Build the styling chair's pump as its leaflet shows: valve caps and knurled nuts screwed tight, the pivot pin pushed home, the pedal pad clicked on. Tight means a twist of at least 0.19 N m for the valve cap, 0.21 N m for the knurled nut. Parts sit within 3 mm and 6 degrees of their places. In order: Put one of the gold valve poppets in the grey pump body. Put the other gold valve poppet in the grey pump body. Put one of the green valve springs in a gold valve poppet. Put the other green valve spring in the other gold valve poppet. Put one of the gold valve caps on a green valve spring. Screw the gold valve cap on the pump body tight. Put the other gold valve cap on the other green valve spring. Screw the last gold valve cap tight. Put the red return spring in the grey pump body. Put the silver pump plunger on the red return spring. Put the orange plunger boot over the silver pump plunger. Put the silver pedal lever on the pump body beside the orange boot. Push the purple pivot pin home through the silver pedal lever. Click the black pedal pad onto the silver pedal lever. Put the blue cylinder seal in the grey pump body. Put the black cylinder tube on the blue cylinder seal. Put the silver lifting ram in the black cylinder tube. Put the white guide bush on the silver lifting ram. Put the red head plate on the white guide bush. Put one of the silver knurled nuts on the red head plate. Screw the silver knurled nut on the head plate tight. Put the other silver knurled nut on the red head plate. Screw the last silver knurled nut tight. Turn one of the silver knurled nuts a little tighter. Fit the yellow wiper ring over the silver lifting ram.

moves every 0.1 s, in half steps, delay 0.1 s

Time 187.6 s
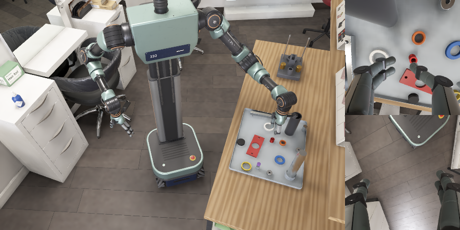C550 R405827500500600500590500456126t500425646i512574647m488574647e372732563 L624803470499600500491500400027t500523646i512479647m488478647e590742542

L491514476499484497500
L495506488
L498500499500498500500
hold
hold
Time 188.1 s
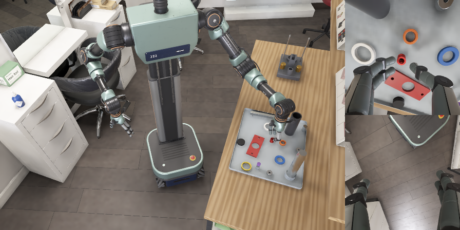C550 R405827500500600500590500456126t500425646i512574647m488574647e372732563 L622806464500600500503500400027t500523646i512479647m488478647e586743535

L500516500
L498532499
L498534499
L499528502
L499516502
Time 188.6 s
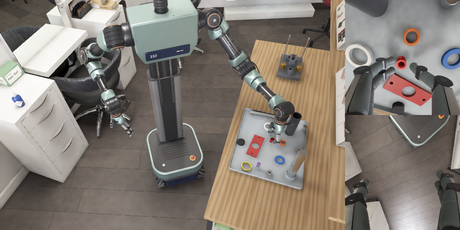C550 R405827500500600500590500456126t500425646i512574647m488574647e372732563 L622812463500600500503500400027t500523646i512479647m488478647e585744533

hold
hold
Lt500496500i500505500m500504500
Lt500488500i500511500m500512500
Lt500496499i500503499m500503499
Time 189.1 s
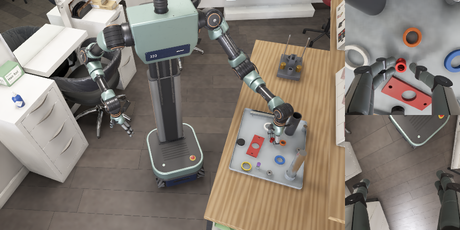C550 R405827500500600500590500456126t500425646i512574647m488574647e372732563 L622814463500600500503500400023t500521646i512481647m488480647e584744532

Lt500498500i500503500m500502500
Lt500498499i500502499m500501499
Lt500494499i500505499m500505499
Lt500491497i500507498m500507498
Lt500494498i500506498m500505499
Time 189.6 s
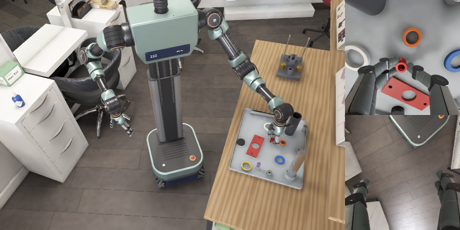C550 R405827500500600500590500456126t500425646i512574647m488574647e372732563 L622814463500600500503500400012t500515645i512485647m488485646e584744532

hold
Lt500494498
L499500502m500505499
Li500506498
hold
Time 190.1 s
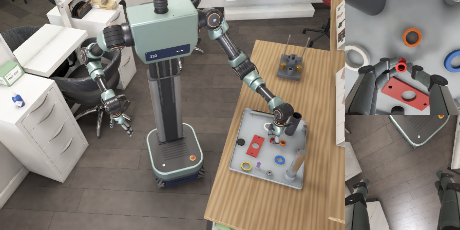C550 R405827500500600500590500456126t500425646i512574647m488574647e372732563 L622814463500600500503500400011t500515645i512486646m488486646e584744532

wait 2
Lt500493497m500505498
L498500503
Li500506498
hold
Lt500492497i500507498m500505498
hold
L501496503
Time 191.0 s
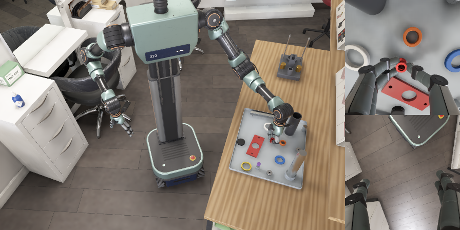C550 R405827500500600500590500456126t500425646i512574647m488574647e372732563 L622814464500600500503500400011t500515645i512486646m488486646e584744532

L500482504
L498464508
L494448522498502499500
L491442541499504502500
L488438553499508502500
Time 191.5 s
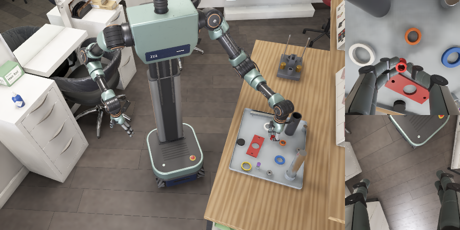C550 R405827500500600500590500456126t500425646i512574647m488574647e372732563 L621808465501600500502500400011t500515645i512486647m488486646e586744537

L487438555500508500500
L488450546502506501500
L490464533501506503500
L495482518
hold
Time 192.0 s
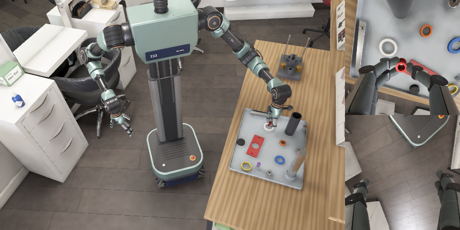C550 R405827500500600500590500456126t500425646i512574647m488574647e372732563 L618794478500600500496500400011t500515645i512486647m488486646e594740554

hold
hold
hold
hold
L499496502
L502496501
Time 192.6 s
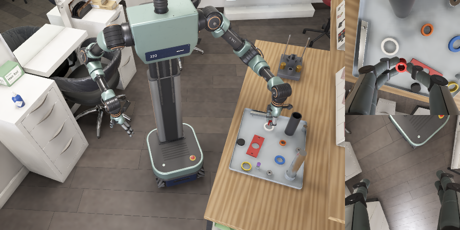C550 R405827500500600500590500456126t500425646i512574647m488574647e372732563 L618794478499600500495500400011t500515645i512486647m488486646e595739554

hold
hold
hold
B499503504
B496511515
